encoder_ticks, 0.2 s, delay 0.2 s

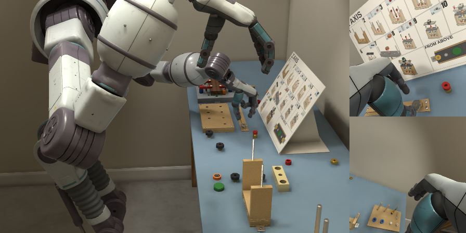R joints 32 70 34 117 69 -112 24, 470 -600 1352, 1 1 -100, 96 -26 1, 119, tips 21 -14 152, 30 130 154, 6 130 155. L joints 37 33 -39 117 7 -94 63, 624 170 860, -1 0 -100, -93 -36 1, 17, tips 21 -32 153, 23 -84 154, 9 -54 93. Torso joints 530. Base. Camera 331 -1613 1696, 0 91 -42, 100 -2 -3
2415,2841,2438,3374,2833,772,2324,119,21,-14,152,30,130,154,6,130,155,2467,2425,1604,3374,2129,981,2765,17,21,-32,153,23,-84,154,9,-54,93,530,0,0,2048

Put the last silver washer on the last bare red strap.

2416,2841,2438,3374,2833,772,2325,119,21,-14,152,30,130,154,6,130,155,2461,2421,1599,3364,2121,993,2767,17,21,-32,153,22,-84,155,9,-54,93,530,0,0,2048
